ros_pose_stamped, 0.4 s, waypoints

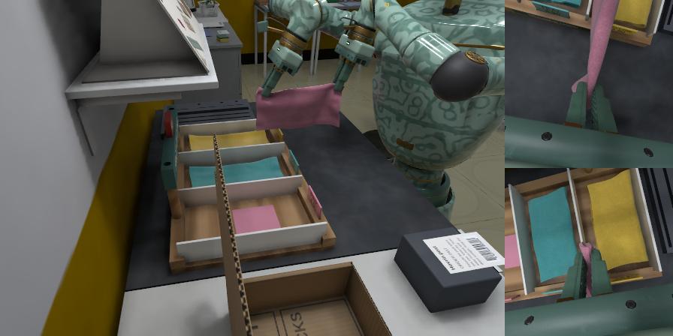R 590 -200 218, 45 -22 -87, -43 -90 0, 8. L 409 -112 218, 30 -14 -94, -43 -90 0, 8. Base. Camera 1092 426 522, -48 -67 -57, -80 59 -1
right_pose: {position: {x: 0.5903, y: -0.1999, z: 0.2177}, orientation: {x: 0.942, y: -0.215, z: 0.251, w: 0.058}}
right_gripper: {position: 0.0082}
left_pose: {position: {x: 0.4090, y: -0.1118, z: 0.2183}, orientation: {x: 0.961, y: -0.220, z: 0.165, w: 0.037}}
left_gripper: {position: 0.0081}
base: {forward: 0.0000, left: 0.0000, turn_left: 0.000}

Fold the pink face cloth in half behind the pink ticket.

right_pose: {position: {x: 0.5906, y: -0.1998, z: 0.2172}, orientation: {x: 0.942, y: -0.215, z: 0.251, w: 0.058}}
right_gripper: {position: 0.0043}
left_pose: {position: {x: 0.4092, y: -0.1116, z: 0.2185}, orientation: {x: 0.961, y: -0.220, z: 0.165, w: 0.037}}
left_gripper: {position: 0.0043}
base: {forward: 0.0395, left: 0.0537, turn_left: -0.002}
